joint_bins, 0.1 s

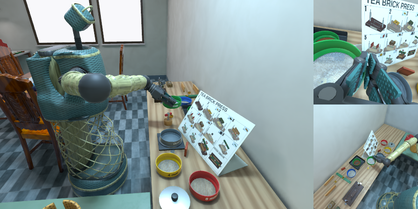R joints 115 54 60 137 37 80 103, 693 -210 189, 81 -14 -57, -17 -99 0, 5. Torso joints 562. Camera 633 -1196 689, -4 89 -46, 100 4 -1

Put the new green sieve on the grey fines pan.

128 139 126 129 125 126 122 0 128
